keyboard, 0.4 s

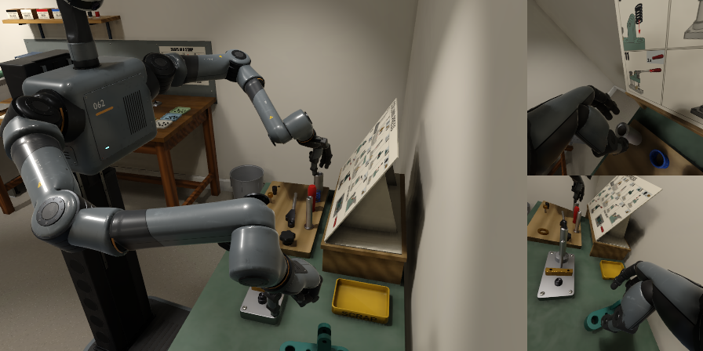R 27 570 528, -10 99 9, 80 2 60, 32, tips 17 13 123, 27 80 125, 6 44 75, -13 40 67. L 167 627 1173, 1 100 0, -61 0 -79, 46, tips 17 -16 124, 26 -78 125, 6 -78 124, -13 -40 67. Base. Camera 742, -2 48 87, 100 4 0

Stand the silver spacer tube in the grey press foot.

L> f20 e1 x9 thumb 0 -6 0 index 0 5 0 middle 0 5 0
